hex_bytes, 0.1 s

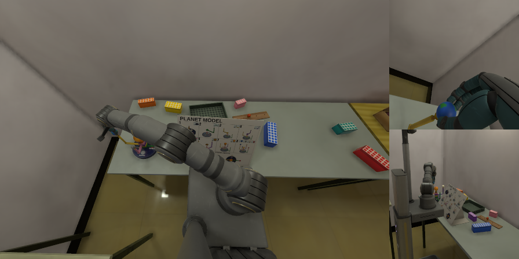R -412 574 334, 0 100 -1, -85 0 52, 22, tips 14 22 105, 17 57 105, 3 56 105. Base. Camera 752, 0 86 52, 100 0 0

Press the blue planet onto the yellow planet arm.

7FE80281C800800800E81800800800800800800800800800800800800
